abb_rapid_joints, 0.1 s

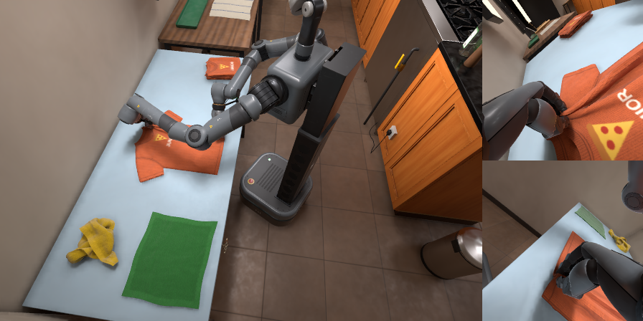R joints 66 8 -81 101 75 -54 -19, 273 255 821, 0 0 -100, -50 86 0, 0, tips 17 43 121, 25 58 124, 6 59 124, -13 54 121. L joints 29 59 -16 70 94 -76 -64, 591 439 822, 0 0 -100, -50 86 0, 1, tips 18 -42 121, 25 -60 124, 6 -60 124, -13 -55 121. Torso joints 614. Base. Camera -284 856 1841, 31 -44 -84, -79 -61 2
T_ROB_R: MoveAbsJ [66.1,7.7,-81.1,101.5,75.2,-54.5,-18.6], vmax, fine, tool0;
T_ROB_R: g_MoveTo 0.0;
T_ROB_R: Set_thumb [17.5,42.5,121.0];
T_ROB_R: Set_index [24.5,58.5,124.3];
T_ROB_R: Set_middle [5.6,58.8,124.2];
T_ROB_R: Set_ring [-13.2,54.0,121.3];
T_ROB_L: MoveAbsJ [28.6,58.8,-15.8,70.0,93.9,-76.2,-63.7], vmax, fine, tool0;
T_ROB_L: g_MoveTo 1.3;
T_ROB_L: Set_thumb [18.0,-42.0,121.3];
T_ROB_L: Set_index [24.7,-59.8,124.5];
T_ROB_L: Set_middle [5.6,-59.9,124.1];
T_ROB_L: Set_ring [-13.3,-55.1,121.3];
Set_torso [613.6];
Set_base [0.0,0.0,0.0];

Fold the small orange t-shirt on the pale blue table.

T_ROB_R: MoveAbsJ [66.7,8.1,-80.1,102.4,75.7,-55.2,-18.0], vmax, fine, tool0;
T_ROB_R: Set_thumb [20.4,61.5,112.0];
T_ROB_R: Set_index [23.5,43.4,118.3];
T_ROB_R: Set_middle [5.6,51.5,121.1];
T_ROB_R: Set_ring [-13.4,54.4,121.2];
T_ROB_L: MoveAbsJ [28.7,59.6,-15.2,71.2,94.1,-76.9,-62.6], vmax, fine, tool0;
T_ROB_L: g_MoveTo 0.0;
T_ROB_L: Set_thumb [20.0,-60.8,112.8];
T_ROB_L: Set_index [23.6,-44.7,118.4];
T_ROB_L: Set_middle [5.6,-52.3,120.9];
T_ROB_L: Set_ring [-13.3,-54.1,121.3];
